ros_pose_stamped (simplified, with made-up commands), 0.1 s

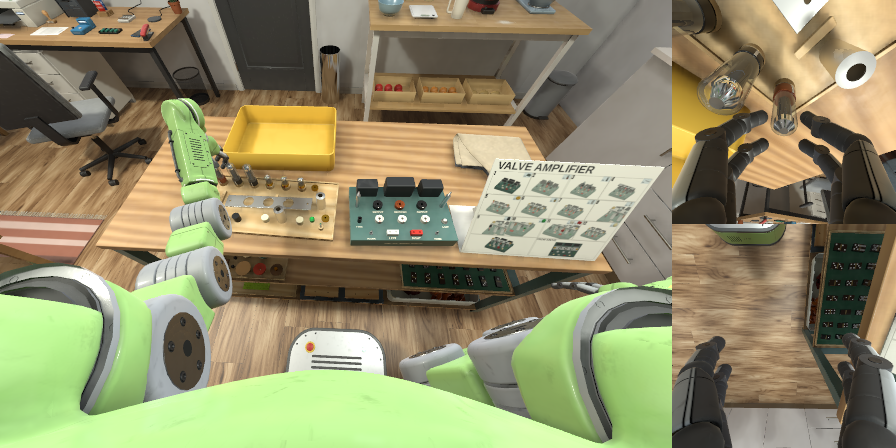R 217 -594 869, 0 0 -100, 100 3 0, 126, tips 18 -74 147, 18 74 147, -18 74 147, -18 -74 147. L 685 476 869, 25 23 -94, -67 74 0, 35, tips 18 25 147, 18 -26 146, -18 -26 146, -18 26 146. Base. Camera 101 2 1459, 52 2 -86, 4 -100 0
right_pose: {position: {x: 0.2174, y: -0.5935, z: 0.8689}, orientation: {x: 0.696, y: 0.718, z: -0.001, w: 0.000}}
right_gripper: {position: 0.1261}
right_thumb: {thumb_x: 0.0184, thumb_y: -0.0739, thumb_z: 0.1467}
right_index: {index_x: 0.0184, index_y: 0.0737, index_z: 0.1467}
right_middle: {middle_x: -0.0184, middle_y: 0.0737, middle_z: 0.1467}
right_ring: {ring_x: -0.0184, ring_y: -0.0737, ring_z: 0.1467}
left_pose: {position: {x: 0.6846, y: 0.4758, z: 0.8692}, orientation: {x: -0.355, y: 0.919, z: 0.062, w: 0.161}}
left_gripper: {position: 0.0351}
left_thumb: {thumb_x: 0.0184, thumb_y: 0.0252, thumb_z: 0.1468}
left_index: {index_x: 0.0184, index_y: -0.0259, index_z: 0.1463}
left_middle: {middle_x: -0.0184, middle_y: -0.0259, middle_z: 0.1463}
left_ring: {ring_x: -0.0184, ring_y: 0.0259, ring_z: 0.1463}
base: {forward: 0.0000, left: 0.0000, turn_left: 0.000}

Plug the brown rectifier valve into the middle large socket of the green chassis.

right_pose: {position: {x: 0.2173, y: -0.5935, z: 0.8688}, orientation: {x: 0.696, y: 0.718, z: -0.001, w: 0.000}}
right_index: {index_x: 0.0184, index_y: 0.0736, index_z: 0.1467}
right_middle: {middle_x: -0.0184, middle_y: 0.0736, middle_z: 0.1467}
right_ring: {ring_x: -0.0184, ring_y: -0.0736, ring_z: 0.1467}
left_pose: {position: {x: 0.6846, y: 0.4759, z: 0.8691}, orientation: {x: -0.355, y: 0.919, z: 0.062, w: 0.161}}
left_gripper: {position: 0.0172}
left_thumb: {thumb_x: 0.0184, thumb_y: 0.0179, thumb_z: 0.1468}
left_index: {index_x: 0.0184, index_y: -0.0191, index_z: 0.1463}
left_middle: {middle_x: -0.0184, middle_y: -0.0191, middle_z: 0.1463}
left_ring: {ring_x: -0.0184, ring_y: 0.0191, ring_z: 0.1463}
base: {forward: 0.0000, left: -0.0001, turn_left: 0.000}
